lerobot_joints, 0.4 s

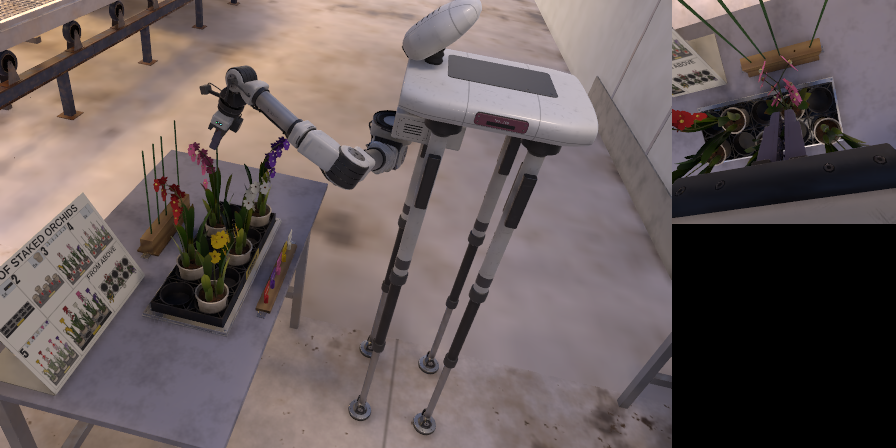R joints -80 105 68 100 79 90 -24, 727 216 355, 35 -1 -94, -1 -100 0, 4. Torso joints 679. Base. Camera 231 1442 1107, 7 -79 -61, -97 -19 13
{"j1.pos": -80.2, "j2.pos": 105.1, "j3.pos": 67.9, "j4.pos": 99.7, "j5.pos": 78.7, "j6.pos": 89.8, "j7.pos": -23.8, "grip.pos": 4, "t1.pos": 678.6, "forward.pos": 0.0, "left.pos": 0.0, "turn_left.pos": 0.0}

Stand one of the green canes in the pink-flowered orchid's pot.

{"j1.pos": -80.8, "j2.pos": 103.3, "j3.pos": 69.9, "j4.pos": 101.8, "j5.pos": 80.5, "j6.pos": 87.8, "j7.pos": -24.5, "grip.pos": 0, "t1.pos": 678.7, "forward.pos": -0.1, "left.pos": 0.0, "turn_left.pos": 0.0}
